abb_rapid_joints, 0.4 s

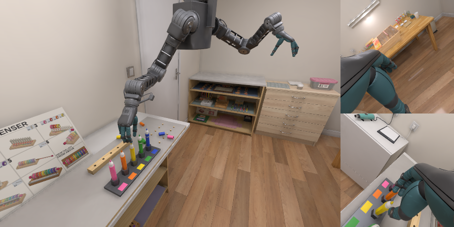R joints -28 9 69 97 25 -57 8, 91 -746 179, 1 0 -100, 32 -95 0, 33, tips 14 22 124, 24 71 125, 7 71 125, -10 40 66. L joints 50 39 -42 117 38 -97 49, 543 168 478, 0 0 -100, -100 0 0, 96, tips 15 12 123, 21 -106 124, 4 -106 125, -13 -107 122. Torso joints 728. Base. Camera 571 -1109 570, -53 73 -43, 81 58 -1
T_ROB_R: MoveAbsJ [-28.1,9.2,69.1,96.6,24.8,-56.8,8.5], vmax, fine, tool0;
T_ROB_R: g_MoveTo 33.4;
T_ROB_R: Set_thumb [14.4,22.4,124.5];
T_ROB_R: Set_index [23.9,70.6,125.1];
T_ROB_R: Set_middle [6.5,71.0,125.3];
T_ROB_R: Set_ring [-10.3,39.9,65.7];
T_ROB_L: MoveAbsJ [49.8,39.2,-41.9,117.4,37.8,-97.4,49.2], vmax, fine, tool0;
T_ROB_L: g_MoveTo 96.0;
T_ROB_L: Set_thumb [15.1,12.0,123.1];
T_ROB_L: Set_index [21.1,-105.7,124.2];
T_ROB_L: Set_middle [4.0,-106.2,125.3];
T_ROB_L: Set_ring [-12.5,-106.9,121.5];
Set_torso [728.4];
Set_base [0.0,0.0,0.0];

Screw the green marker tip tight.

T_ROB_R: MoveAbsJ [-43.7,15.9,66.7,90.1,72.9,-57.5,-47.7], vmax, fine, tool0;
T_ROB_R: g_MoveTo 33.5;
T_ROB_R: Set_thumb [14.3,22.7,124.6];
T_ROB_R: Set_middle [6.5,70.9,125.4];
T_ROB_R: Set_ring [-10.4,40.0,65.1];
T_ROB_L: MoveAbsJ [49.8,39.2,-41.9,117.4,37.7,-97.4,49.2], vmax, fine, tool0;
Set_base [0.1,0.2,0.0];
